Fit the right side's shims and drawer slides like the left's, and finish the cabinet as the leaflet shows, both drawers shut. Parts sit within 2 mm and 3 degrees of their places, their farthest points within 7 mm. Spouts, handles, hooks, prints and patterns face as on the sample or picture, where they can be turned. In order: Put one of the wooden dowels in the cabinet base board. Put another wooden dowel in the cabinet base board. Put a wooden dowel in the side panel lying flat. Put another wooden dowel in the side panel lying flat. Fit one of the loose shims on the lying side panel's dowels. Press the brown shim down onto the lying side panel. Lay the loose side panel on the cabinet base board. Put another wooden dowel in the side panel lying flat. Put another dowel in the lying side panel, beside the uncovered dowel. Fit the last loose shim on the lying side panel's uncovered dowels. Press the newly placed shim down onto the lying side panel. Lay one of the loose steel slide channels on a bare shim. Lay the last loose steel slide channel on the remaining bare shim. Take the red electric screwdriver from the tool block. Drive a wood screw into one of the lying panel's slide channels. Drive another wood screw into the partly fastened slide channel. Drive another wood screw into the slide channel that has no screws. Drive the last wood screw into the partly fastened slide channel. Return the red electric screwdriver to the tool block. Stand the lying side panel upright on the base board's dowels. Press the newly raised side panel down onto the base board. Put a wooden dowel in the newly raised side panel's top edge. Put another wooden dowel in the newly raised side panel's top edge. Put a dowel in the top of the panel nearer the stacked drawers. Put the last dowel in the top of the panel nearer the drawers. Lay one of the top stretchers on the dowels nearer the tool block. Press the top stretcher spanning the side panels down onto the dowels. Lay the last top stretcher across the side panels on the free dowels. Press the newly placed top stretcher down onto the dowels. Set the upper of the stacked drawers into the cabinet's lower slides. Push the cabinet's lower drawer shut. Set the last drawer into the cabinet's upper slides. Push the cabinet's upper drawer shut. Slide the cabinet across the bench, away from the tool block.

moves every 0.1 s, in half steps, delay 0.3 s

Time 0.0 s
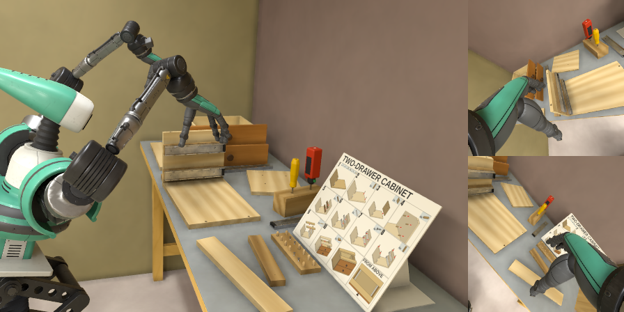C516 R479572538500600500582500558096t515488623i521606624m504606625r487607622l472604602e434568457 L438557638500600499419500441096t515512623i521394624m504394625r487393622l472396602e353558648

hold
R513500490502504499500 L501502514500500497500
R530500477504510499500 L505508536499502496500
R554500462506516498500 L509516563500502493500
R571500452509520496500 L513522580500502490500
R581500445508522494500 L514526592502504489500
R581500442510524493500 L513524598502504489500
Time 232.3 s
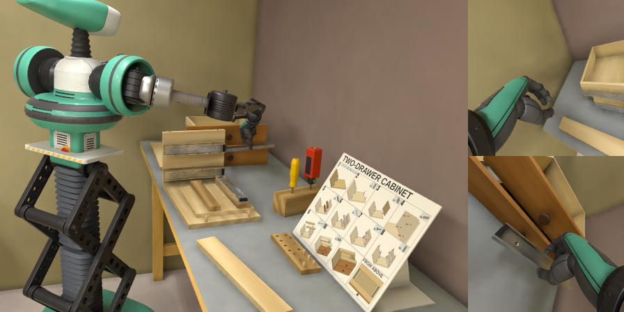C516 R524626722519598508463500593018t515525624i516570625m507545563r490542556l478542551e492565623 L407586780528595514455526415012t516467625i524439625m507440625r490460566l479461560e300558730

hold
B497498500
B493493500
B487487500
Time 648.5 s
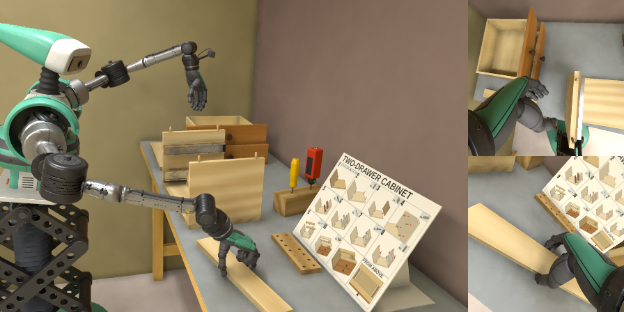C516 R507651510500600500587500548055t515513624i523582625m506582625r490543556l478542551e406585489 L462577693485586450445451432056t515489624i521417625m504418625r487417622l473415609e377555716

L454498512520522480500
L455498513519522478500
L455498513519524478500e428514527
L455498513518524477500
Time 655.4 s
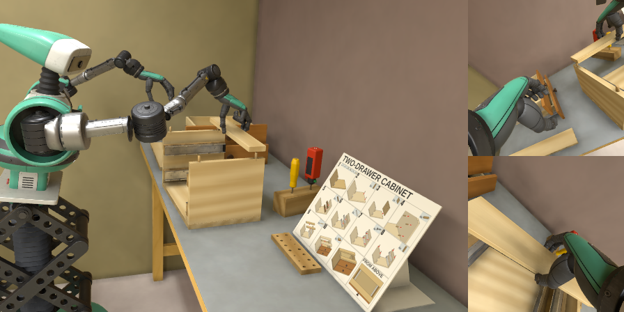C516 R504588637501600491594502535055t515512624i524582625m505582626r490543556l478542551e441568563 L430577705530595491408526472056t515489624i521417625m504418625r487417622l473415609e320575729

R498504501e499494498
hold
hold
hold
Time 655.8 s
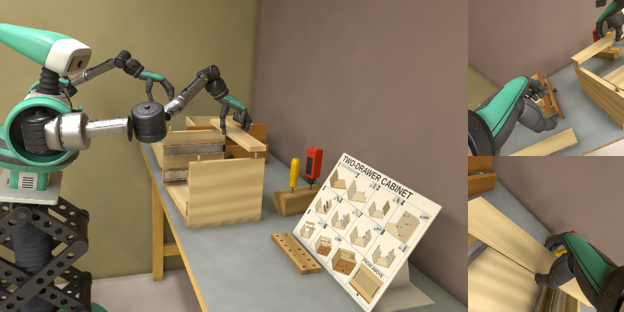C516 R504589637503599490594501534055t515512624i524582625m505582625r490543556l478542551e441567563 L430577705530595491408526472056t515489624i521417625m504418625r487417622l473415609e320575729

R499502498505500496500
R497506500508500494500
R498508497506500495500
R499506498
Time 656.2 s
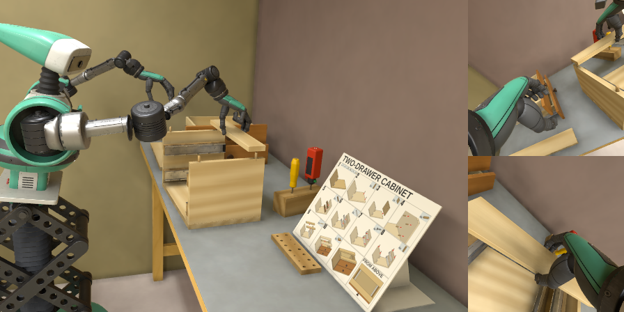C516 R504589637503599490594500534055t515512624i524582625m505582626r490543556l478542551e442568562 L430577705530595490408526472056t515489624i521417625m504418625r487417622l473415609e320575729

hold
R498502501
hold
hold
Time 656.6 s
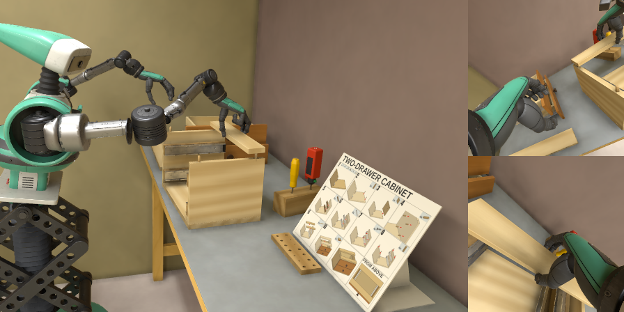C516 R504591637506600493594497534055t515513624i524582625m505582626r490543556l478542551e442569559 L430577705530595490408526472056t515489624i521417625m504418625r487417622l473415609e320575729

Rt500511499i500495500m500494499
Rt500499500i500499500m500499500
Ri500501500m500501500
R499500498t500498500i500501500m500501500
Rt500498500i500502500m500502500
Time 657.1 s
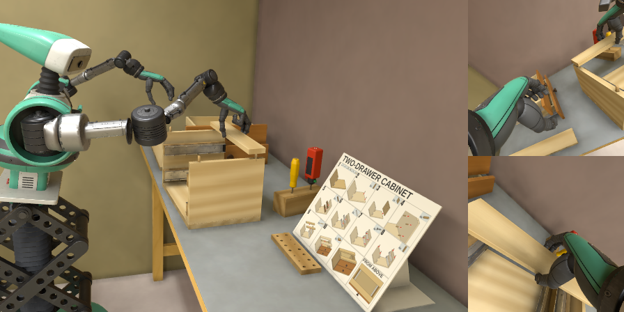C516 R504591637506600493594497534056t515512624i524583625m505583626r490543556l478542551e442569559 L430577705530595491408526472056t515489624i521417625m504418625r487417622l473415609e320575729

Rt500497500i500502500m500502500
Rt500492500i500508500m500508500r500498504l501498502
Rt500492500l501497503
Ri500504500m501504499r500498507l500498505
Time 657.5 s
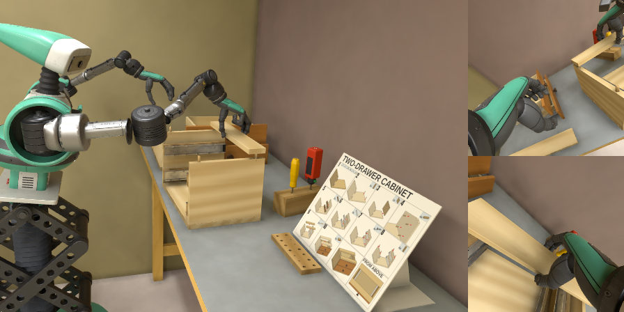C516 R504591637506600493594497534061t515510624i524585625m505586626r490543556l478542551e442570559 L430577705530595491408526472056t515489624i521417625m504418625r487417622l473415609e320575729

hold
Rr500500504l500500503
Rr500500502
Rr500500502l501500502
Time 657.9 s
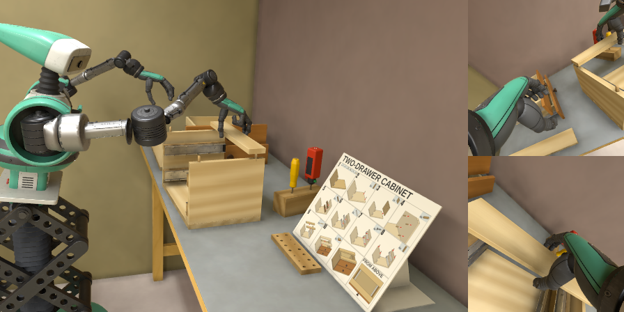C516 R504591637506600493594497534075t515502624i524592625m506592625r490540563l478539556e442570559 L430577705530595491408526472056t515489624i521417625m504418625r487417622l473415609e320575729

hold
Rl500500502
Rr500500501l500500501
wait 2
Lt505498501i500497500m500499500
Lt530482499i501484499m500488502r500496500l500499500
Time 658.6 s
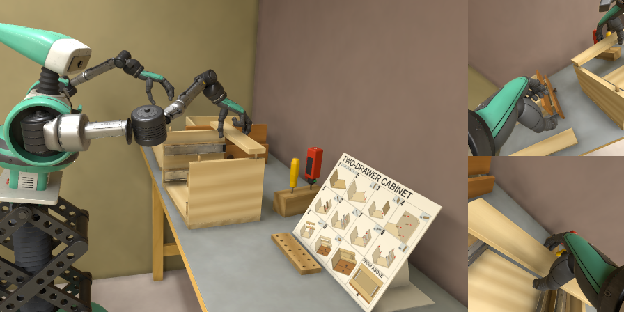C516 R504591637506600493594497534076t515501624i524592625m506592625r490540566l479539559e442570559 L430577705530595491408526472056t515489624i521417625m504418625r487417622l473415609e320575729

Lt550459486i503464491m500463499r499485500l497493498
Lt547439468i504454480m500444486r497462494l492478491
Lt518432456i504459475m500451480r496449480l490471484
Lt489446462i503478483r496459478l492474482
Lt485471480i502489490m500489491l495486487
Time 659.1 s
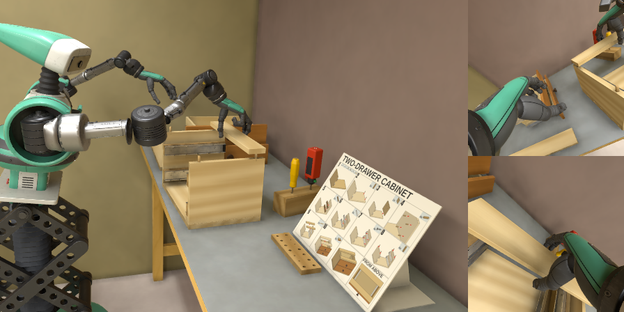C516 R504591637506600493594497534076t515501624i524592625m506592625r490540566l479539559e442570559 L430577705530595491408526472055t566450612i524382617m504379624r486398621l469405606e320575729

Lt492492496i499500500m500497497r499494494l498494494
Lt499507506i493522518m500521513r500505504l499500499
Lt493521512i490555529m500570516r502549521l502522514
Lt482534510i493579522m501597482r506590501l509559512
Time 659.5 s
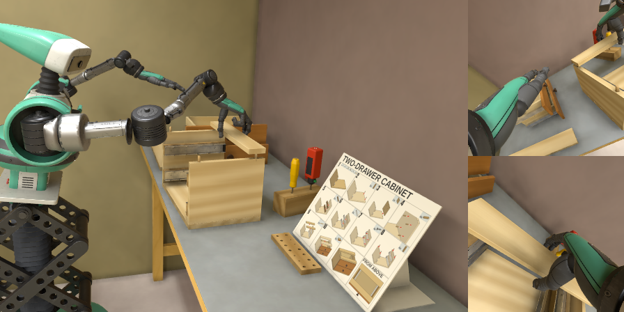C516 R504591637506600493594497534076t515501624i524592625m506592625r490540566l479539559e442570559 L430577705530595491408526472028t560399577i525360601m504352607r482357600l461379588e320575729

Lt470542500i498565507m502575454r507588462l516575481
Lt473536495i500536498m501531460r505549451l512553459
Lt481523493i500511498m501506483r502512470l510520465
Lt490511497i500504499m501501493
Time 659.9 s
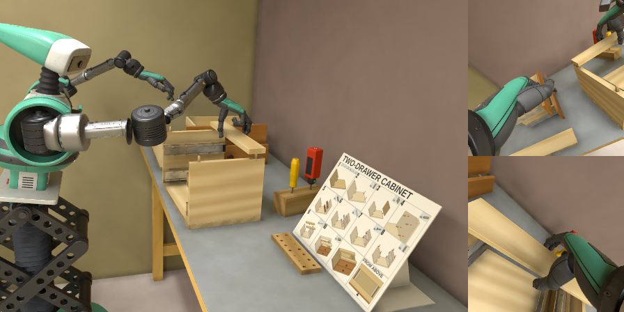C516 R504591637506600493594497534076t515501624i524592625m506592625r490540566l479539559e442570559 L430577705530595491408526472000t541432588i517436628m505451596r488448601l468442598e320575729

Lt496502497r500500494l501500494
R500492500 Lt498501498m500500496
R500482500
R500468500
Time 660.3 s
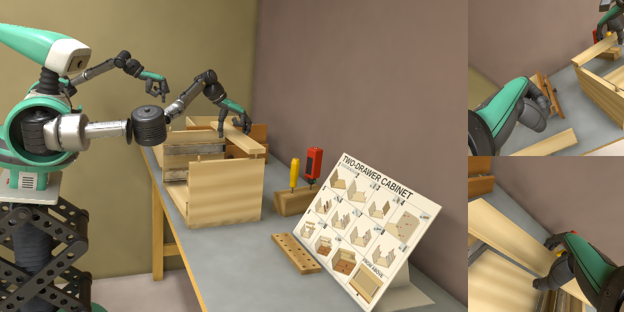C516 R504591637506600493594497534076t515501624i524592625m506592625r490540566l479539559e442570559 L430577705530595491408526472000t522455582i517450625m506457576r490460570l478462562e320575729

R499462498 Li500501500
R497466500
hold
R500494500
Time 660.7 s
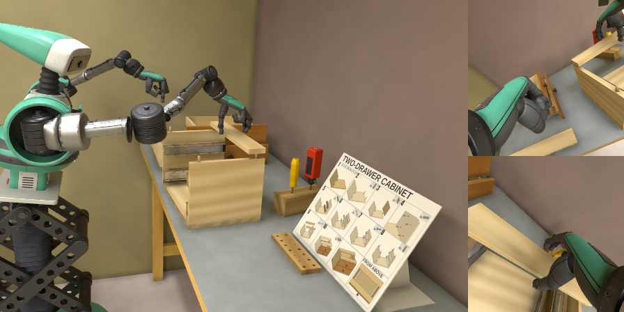C516 R504586637506600493594497534076t515501624i524592625m506592625r490540566l479539559e442567560 L430577705530595491408526472000t521455581i517452625m506457574r490460567l478461560e320575729

hold
hold
hold
Rt501501500
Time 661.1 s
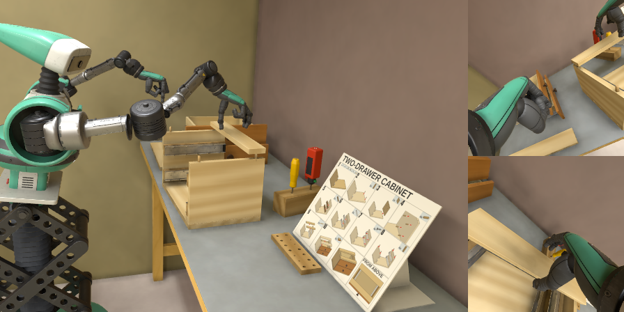C516 R504584637506600493594497534076t515501624i524592625m506592625r490540566l479539559e441566561 L430577705530595491408526472000t521455581i517452625m506457574r490460567l478461560e320575729

Rt517510502i500509498m500504501r500500501
R500500500t544532495i501527491m500517500r500498514l500499504
Rt555557479i502538483m499539494r496523546l497508529
Rt536573460i502537477m498547484r493574547l487543544
Rt496572455i501520485m498539479r492603511l478576523
Rt484545470i500509492r496578484l482569498
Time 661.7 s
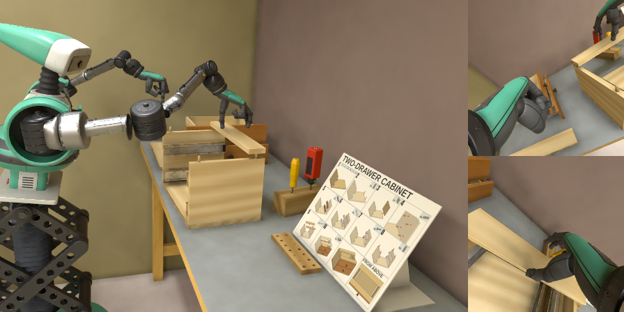C516 R504584637506600493594497534069t560531620i525619617m506613625r490540588l480538569e441566561 L430577705530595491408526472000t521455581i517452625m506457574r490460567l478461560e320575729

Rt487520485i500504495m500505495r500526487l495536486
Rt494503499i497493507m499495505r501502499l501511492
Rt496487509i491463524m499454521r501479513l502498502
Rt489472513i491429527m500410503r504430511l507462514
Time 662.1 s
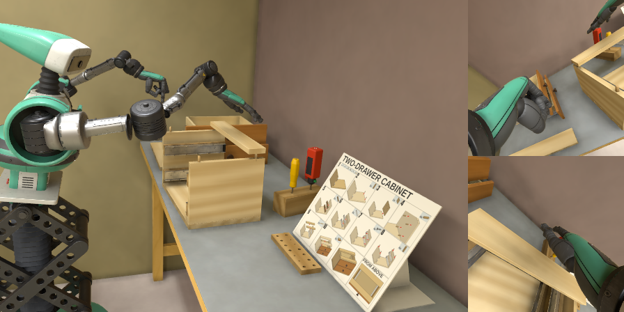C516 R504584637506600493594497534030t561601575i526640600m505651605r482640602l458615592e441566561 L430577705530595491408526472000t521455581i517452625m506457574r490460567l478461560e320575729

Rt479460508i495422514m502408464r506407476l515428495
Rt469459497i499448501m502446453r506431450l515432466
Rt477470495i501479497r502474455l504464458
Rt488484495i500496499r501497480l505493475
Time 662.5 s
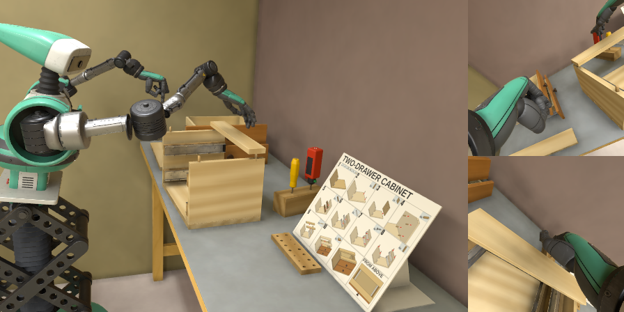C516 R504584637506600493594497534000t541569588i516563628m505549596r488550600l473558597e441566561 L430577705530595491408526472000t521455581i517452625m506457574r490460567l478461560e320575729

Rt495495497i501496499m500499498l503500492
R500498497t498498499i500496499m501500495r500500498l502500497 L503500498500502500500
R506496478502504496500t498498499l501500498 L523502490502506499500
R512494456507508492500i500498499r500500499 L547504480504510499500
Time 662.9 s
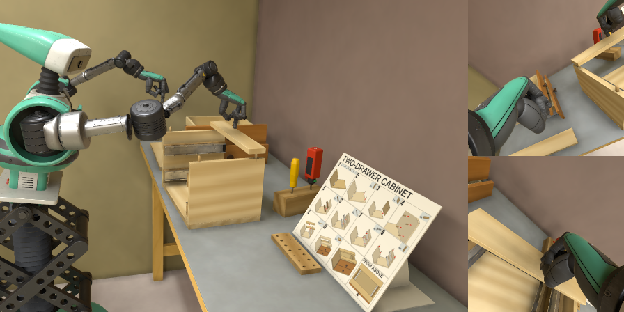C516 R504584637506600493594497534000t524546583i517551625m506543579r490540567l477538561e441566561 L430577705530595491408526472000t521455581i517452625m506457574r490460566l478461560e320575729

R523496430509514488500t499500498m500500499 L570506467507516500500
R528498414508516487500t499500498e503510423 L586508458507520500500
R532500406509518486500t499500499i500499500e497510415 L594510455508522497500
R529498406508518484500i500498500 L595510457508522497500
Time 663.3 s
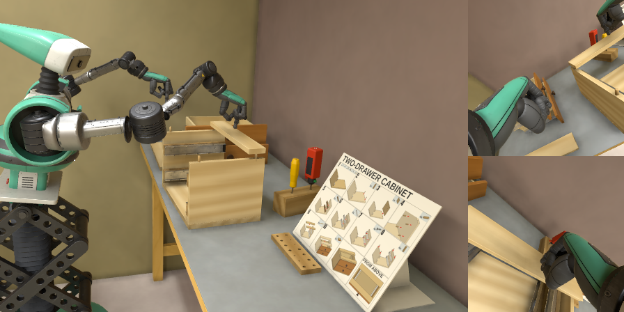C516 R506583630511599497595491529000t522544582i517548624m507544574r490540566l478539560e442568553 L438578702529595491406527479000t521455581i517452625m506457574r490460566l478461560e328572730

R529500406508518484500i500499500 L595510457508522497500
R529500406506518485500i500501500 L595510457508522494500e589482489
R531500407506518485500 L595510457508522494500e587484483
R527502415505516486500 L595510457508522494500e585484477
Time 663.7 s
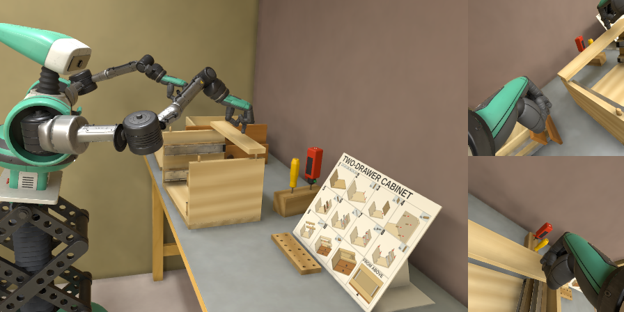C516 R513583610522598500596478515000t521544580i517547624m506544574r490540566l478539560e441571536 L458580692529595491404528496000t521455581i517452625m506457574r490460566l478461560e347567730

R518514437503512490500i500502501 L593510458508522494500
R513518463502508493500i500502501 L589508461507520492500
R504516485 L566516471504514495500
L540524483502510496500
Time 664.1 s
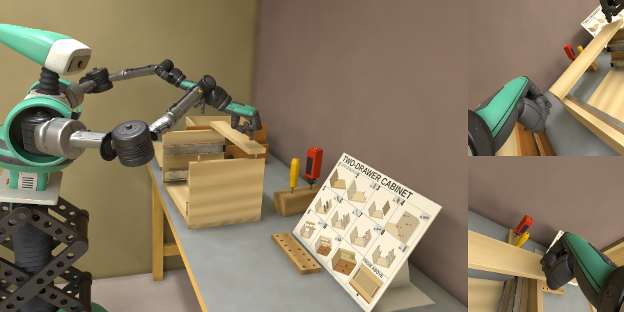C516 R518584593531595501595469504000t521544580i518546624m506544574r490540566l478539560e437574523 L478582683530595492406531513000t521455581i517452625m506457574r490460566l478461560e365564725

R498498501499500498500 L516518495
R498498501
hold
hold
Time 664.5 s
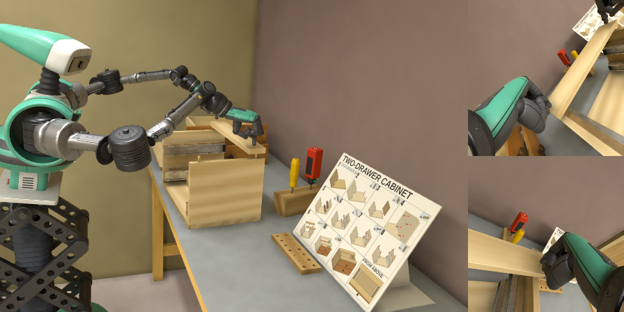C516 R519586591533595501595467502000t521544581i518548625m506544574r490540566l478539560e437576522 L488586679532595492408533521000t521455581i517452625m506457574r490460566l478461560e374565721

hold
hold
R500508500 L500506500
R500516500e499500498 L499516498
R500522500e498502497 L499522498
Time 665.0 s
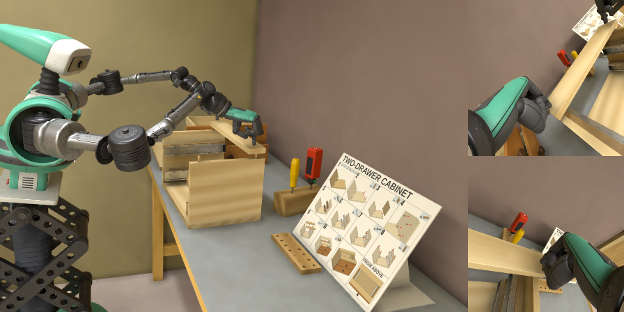C516 R519586591533594501594467502000t521544581i518548625m506544574r490540566l478539560e437576522 L488586679532594492408533521000t521455581i517452625m506457574r490460566l478461560e373565721

R499520498e497504492 L500518500
Ri499501500 L500516500
hold
R503508500 L503508500
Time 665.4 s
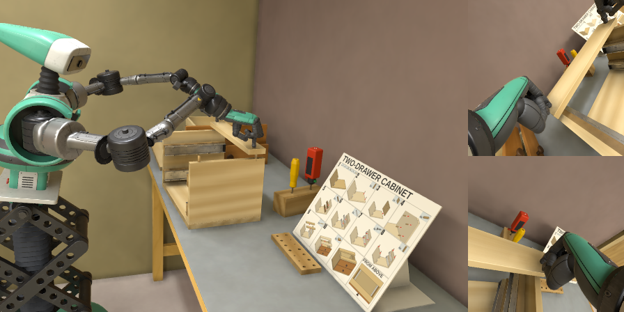C516 R519589591534594501594466502000t521544581i518549625m506544574r490540566l478539560e436576521 L487589679533594492408534521000t521455581i517451625m506457574r490460566l478461560e373566721

Li500502500
R500510500i499502501 L500510500
R500518500 L502516499
R500524500i500501500 L502524499
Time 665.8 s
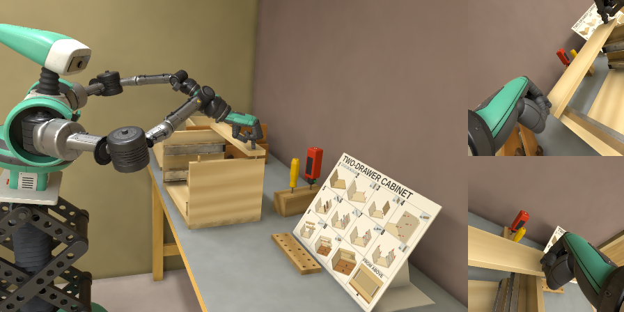C516 R519590591534594501594466502000t521544580i517547624m506544574r490540566l478539560e436576521 L487589679533594492408534521000t521455581i517452625m506457574r490460566l478461560e373567722

R503524500
R504520499 L503518500
Ri500498499
Ri500497499
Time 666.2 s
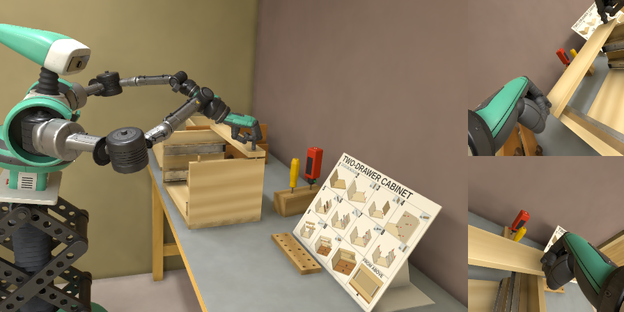C516 R519591591534594501594466502000t521544581i517550625m506544574r490540566l478539560e436577520 L487590679533594492408534521000t521455580i517451625m506457574r490460566l478461560e373567722

R504518499 L503516500
R504522499 L503520500
R504526499i500496499 L504526499
hold
Ri500498499 Li500502499
Ri501496498
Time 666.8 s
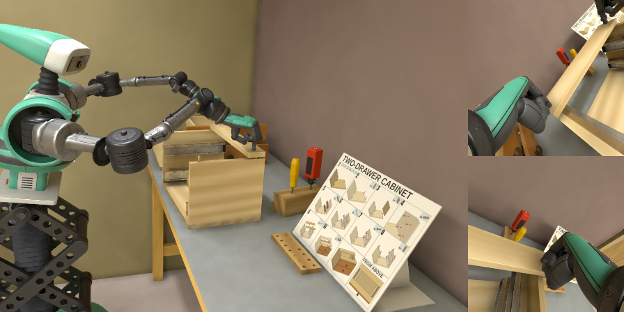C516 R519591591534594501594466502000t521544581i517550625m506544574r490540566l478539560e436577520 L487591679534594492409535521000t521455580i517451625m506457574r490460566l478461560e373568722

hold
Ri500497499 L502520499i500502499
R503516500 L502528499
R503514500 L502536499
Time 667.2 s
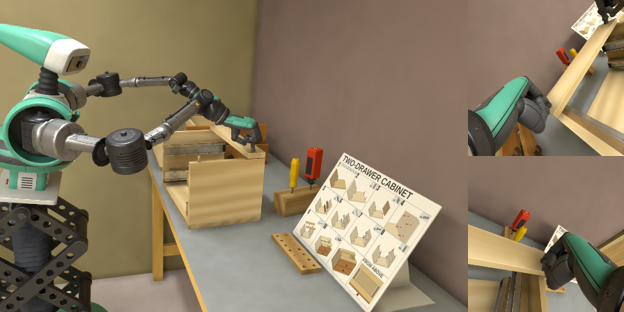C516 R519592591534594501594466502000t521544581i517548624m506544574r490540566l478539560e436577520 L487591679534594491409535521000t521456580i517452624m506457574r490460566l478461560e373568722

L502534499
Ri500499500 L502530499
R503526500 L502520499
R503536500i500498499 L503510500i500501500e505492496
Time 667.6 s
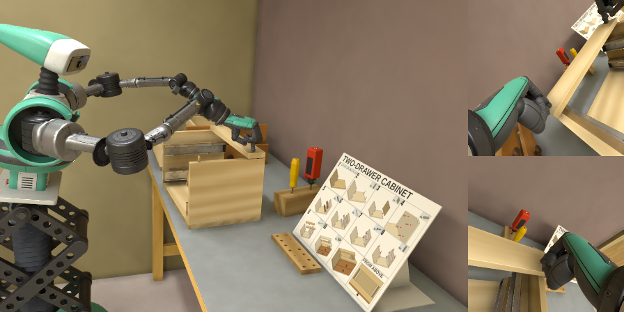C516 R519592591534594501594466502000t521544580i517548625m506544574r490540566l478539560e436577520 L487592679535593491409536521000t521456580i517452624m506457574r490460566l478461560e372568722

R504536499i500497499 L504508499
hold
hold
Ri501495498
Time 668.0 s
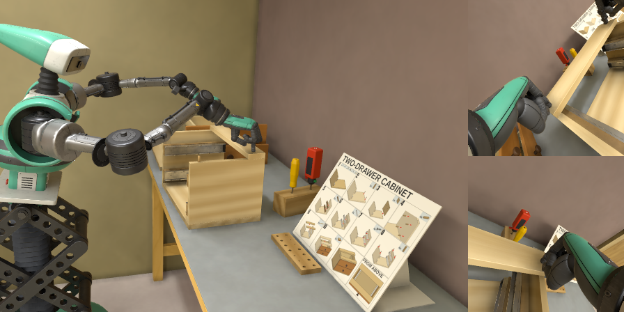C516 R519592591535594502594465502000t521544581i517550625m506544574r490540566l478539560e436578520 L487592679533594492408534521000t521456580i517451625m506457574r490460566l478461560e373567722

Li501503499
R504534499i501494498
R504532499i500496499 L504508499
R504516499i501495498 L504504499i500504498
